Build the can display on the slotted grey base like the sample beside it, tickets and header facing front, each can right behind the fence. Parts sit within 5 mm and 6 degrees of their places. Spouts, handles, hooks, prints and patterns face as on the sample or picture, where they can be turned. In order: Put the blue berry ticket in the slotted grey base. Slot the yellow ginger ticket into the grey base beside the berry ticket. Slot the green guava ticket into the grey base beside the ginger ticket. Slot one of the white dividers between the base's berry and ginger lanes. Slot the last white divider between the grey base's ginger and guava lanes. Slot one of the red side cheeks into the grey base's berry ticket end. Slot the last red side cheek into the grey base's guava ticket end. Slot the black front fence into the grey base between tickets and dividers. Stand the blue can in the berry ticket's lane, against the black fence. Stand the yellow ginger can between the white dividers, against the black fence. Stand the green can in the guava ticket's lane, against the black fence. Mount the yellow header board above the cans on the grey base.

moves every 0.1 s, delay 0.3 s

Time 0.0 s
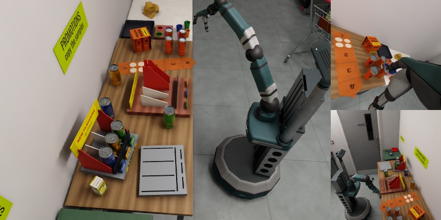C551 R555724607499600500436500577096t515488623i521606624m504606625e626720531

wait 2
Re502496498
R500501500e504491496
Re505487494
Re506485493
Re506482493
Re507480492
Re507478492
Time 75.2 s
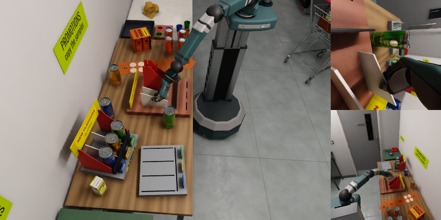C551 R479773494430570510499512401001t515538624i523556625m506554625e566676564

R530463484499496499500
R537465482499495499500
R543469482499495499500i499497499
R547475485499494499500
R552484489499494499500
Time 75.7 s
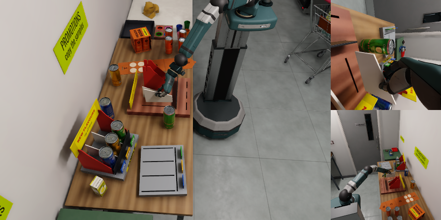C551 R489756488430571506503511401001t515538624i524555626m506554625e572657563

R555492492499494499500
R556499494499494499500
R555504492499493499500
R552507483499493498500
R547508472499493498500
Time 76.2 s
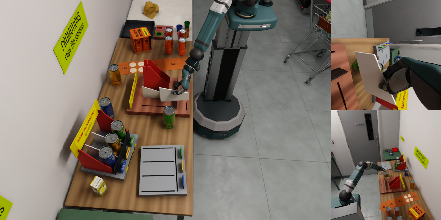C551 R512747482431572498512509401001t515538624i524555626m506554625e582644562

R541507462499493498500
R536506456499493499500
R536504456499493499500
R539502458499493499500
R543499464499493499500
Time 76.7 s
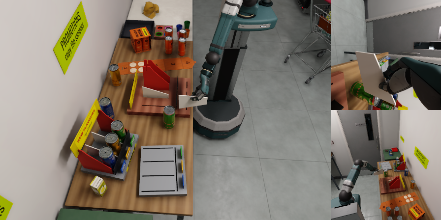C551 R537750471433573488525506403001t515539624i524555626m506554626e591642556

R545496469499493499500
R541495476499494499500
R534497481499495499500
R525499487500496499500
R517500491
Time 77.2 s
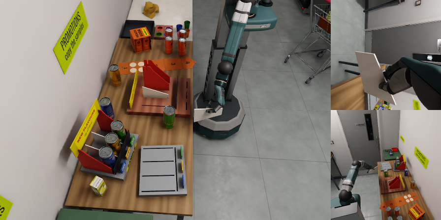C551 R557751450437574479537505407001t515539624i524555626m506554625e600649548

R509500496
R503500499499499500500
hold
hold
hold
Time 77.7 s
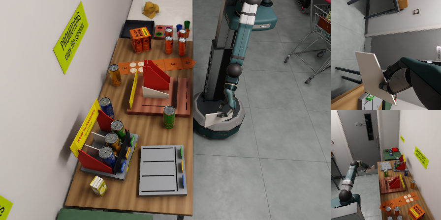C551 R568750444439575475542504409001t515539624i524555626m506554625e605650546

B506500496
R500499500500500500500 B515500489
B527500480
B538499472
R498502498 B548499465
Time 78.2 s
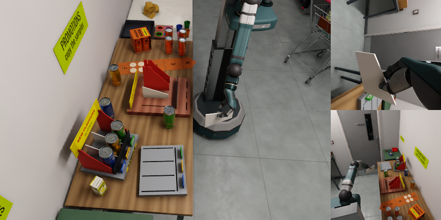C551 R567750443439575474542503409001t515539624i524555626m506554626e605650546

R498501499 B556498460
B562498456
R499500500 B567497451
B569497450
B570497449
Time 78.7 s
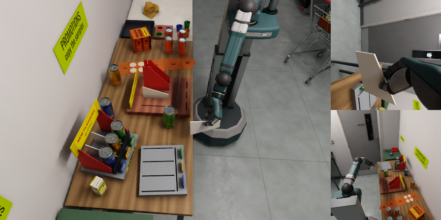C551 R544750429436575482531503405001t515539624i524555626m506554626e595650528

B569497450
B567497451
B562497455
B555498461
B546498467
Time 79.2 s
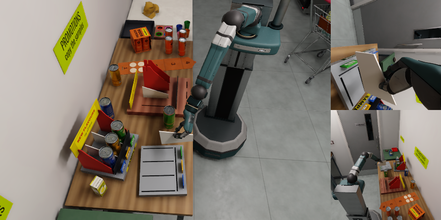C551 R502750410434575495512504401001t515539624i524555626m506554625e570650496

B537499474
R501498502 B527499481
R502499500 B515499490
hold
hold
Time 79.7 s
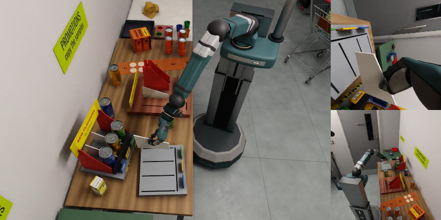C551 R478750404434575502501504400001t515539624i524555626m506554625e555650482

hold
hold
hold
R503499494500499500500 B500500500
R506499487500498500500
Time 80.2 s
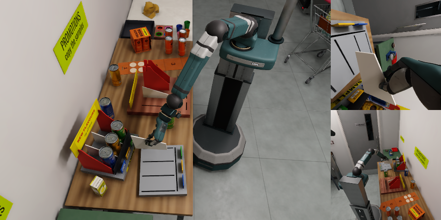C551 R476750403434575503500503400001t515539624i524555626m506554625e553650480

R509505478499497501500
R512513470499496501500
R514518465500495501500
R515521464500495501500
R513521468499495501500
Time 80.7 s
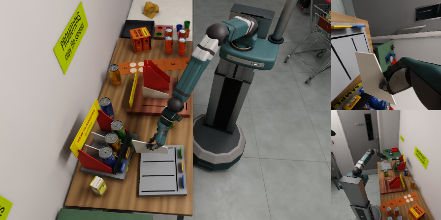C551 R478752396433574500503503400001t515539624i524555626m506554626e553652478

R511520473
R508517481499498500500
R506514488499498500500
R503509493
R502506495
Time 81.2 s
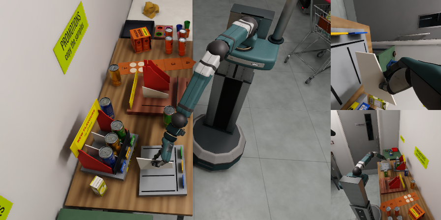C551 R484762380433574495511502401001t515539624i524555626m506554626e556668470

R501503497
hold
hold
hold
hold
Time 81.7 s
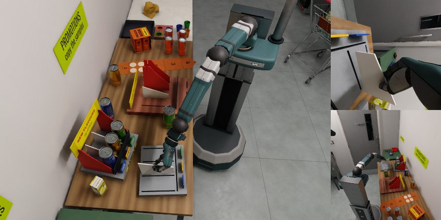C551 R485766377433574493512502401001t515539624i524555626m506554626e557675469

hold
hold
R501503502
R502506503
R503507503
R502505502
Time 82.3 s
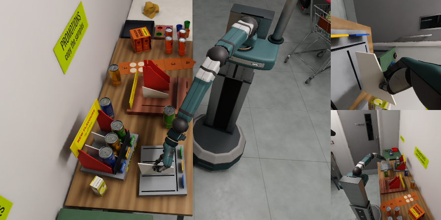C551 R485766377433574493512502401001t515539624i524555626m506554626e557675469

R501505500
R500506498
R500506497500499500500
R500506497
R499506498
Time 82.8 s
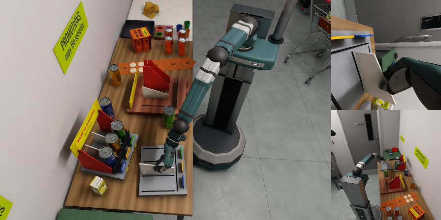C551 R486769378433574493512502401001t515539624i524555626m506554626e557676469

R497506500500500500500
R498507501
R499507500t500506498m500496498
R501508501
R502508501
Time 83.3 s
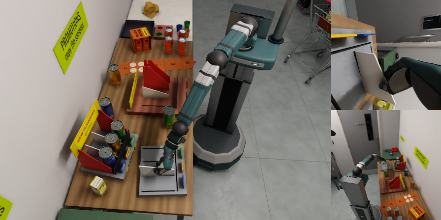C551 R485773377433574493512502401001t515539624i524555626m506554626e556681468

hold
hold
hold
R503503500
R505506500500499500500
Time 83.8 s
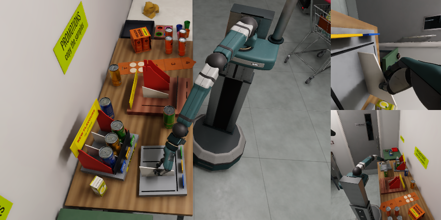C551 R486776377433574493512502401001t515538624i524555626m506554625e557684468

R505505500
Rt500504499i499497499m500498499
Rt500501500i500499500m500499500
R500499500t500499500i500501500m500501500
Rt500497500i500503500m500503500
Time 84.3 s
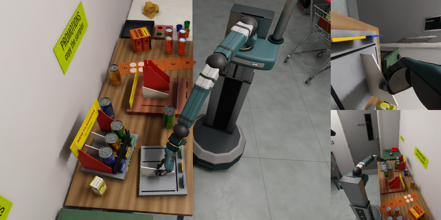C551 R487778377433574493513502401001t515538624i524555626m506553625e557685468

R500498500t500495500i500505500m500505500
R500495500t500493500i500506500m500508500
R500491501t500496500
R500485500
R500478501t500497500i500504500m500504500
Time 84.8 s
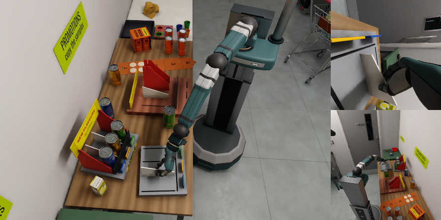C551 R487777377433574493513502401010t515534624i524559626m507558625e557684468

R499472506
R496469512501501501500
R494476518
R493489522501502501500
R492506526501502501500
